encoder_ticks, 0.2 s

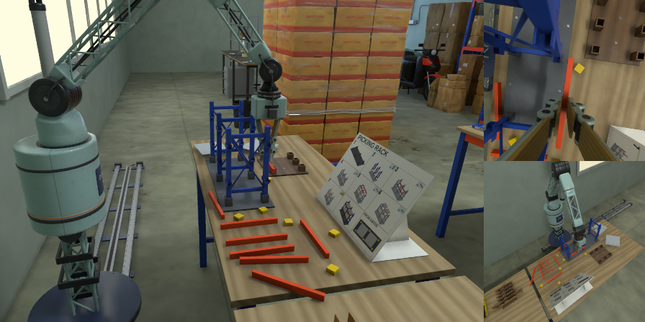R joints 16 42 101 0 37 -102, 787 -225 152, 0 0 -100, 100 -8 0, 11. Torso joints 221. Base. Camera 294 -1469 658, 28 89 -37, 96 -29 1
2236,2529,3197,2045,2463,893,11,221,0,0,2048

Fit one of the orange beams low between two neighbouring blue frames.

2235,2530,3198,2050,2465,889,0,221,0,0,2048
